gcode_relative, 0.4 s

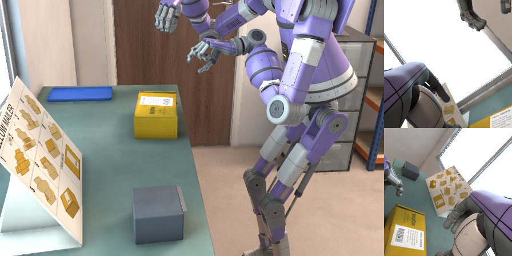R 444 -129 1124, 21 18 -96, 53 81 26, 40, tips 15 20 124, 21 75 126, 4 75 125, -12 75 121. L 377 28 1038, 69 14 -71, -72 -5 -70, 25, tips 15 -19 124, 15 -75 125, 7 -43 74, -10 -40 66. Base. Camera 690 1401 1480, -20 -88 -44, -98 21 2

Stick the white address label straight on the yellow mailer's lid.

M2
